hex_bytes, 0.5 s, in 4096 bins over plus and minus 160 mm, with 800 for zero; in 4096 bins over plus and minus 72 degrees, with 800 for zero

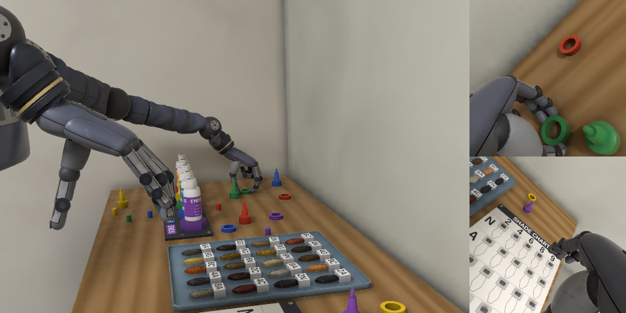R -148 158 540, 0 100 0, 97 0 26, 96, tips 15 -12 123, 21 106 124, 4 106 125, -13 107 122, -28 104 102. L 19 380 1510, 0 100 0, -100 0 -1, 33, tips 15 -20 125, 24 -68 126, 7 -67 126, -10 -40 66, -21 -39 59. Base. Camera 395, -1 18 98, 100 5 0

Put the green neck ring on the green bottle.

80080080080080080000080080080080080080080080080080080080080080080092B9374087FE80A6C7D5A80E77D7EC7FF83C7F07F68567E58018017C380B7F87C7800800800
